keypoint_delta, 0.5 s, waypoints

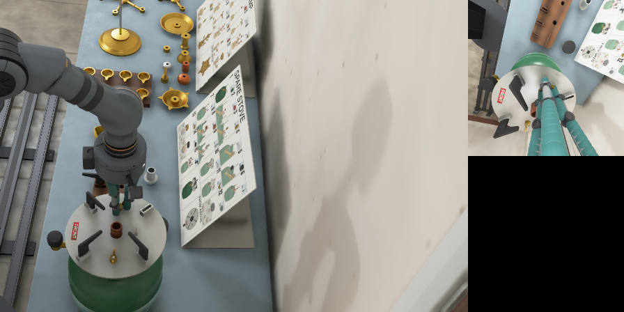R -84 1118 787, 0 100 1, 37 -1 93, 16. Camera 1391, 11 76 65, 99 -15 0

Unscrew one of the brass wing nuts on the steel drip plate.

R499498500498500489507500511
